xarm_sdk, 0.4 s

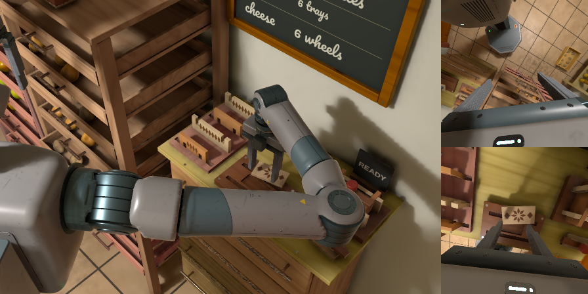R 436 -514 69, -1 1 -100, -53 -85 0, 66. L 342 118 407, 0 0 -100, 0 100 0, 128. Base. Camera -457 -509 1128, 67 9 -74, 13 -99 0
right.set_servo_cartesian([435.7, -513.7, 68.7, 179.9, 0.7, -31.9])
right.set_gripper_position(440)
left.set_servo_cartesian([342.3, 117.7, 407.4, 179.9, -0.1, -180.0])
left.set_gripper_position(850)
base.move(0.0, 0.0, 0.0)

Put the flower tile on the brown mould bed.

right.set_servo_cartesian([454.7, -534.7, 60.9, 179.7, 0.3, -22.6])
right.set_gripper_position(792)
left.set_servo_cartesian([341.9, 117.8, 407.4, 180.0, 0.0, -180.0])
base.move(-0.1, 0.0, 0.0)
